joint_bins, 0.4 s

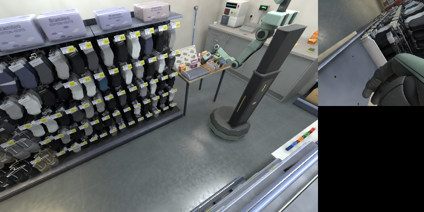R joints -12 16 98 36 -89 -86, 598 234 933, 37 7 -92, -14 99 2, 15, tips 19 39 149, 31 73 150, 8 73 150, -14 48 80. Torso joints 712. Base. Camera -870 1412 1900, 67 -20 -71, -35 -93 -6

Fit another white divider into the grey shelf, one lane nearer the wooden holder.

174 124 120 143 112 87 35 128 128 128 128 128 128 128 128 128 128 128 128 128 128 128 128
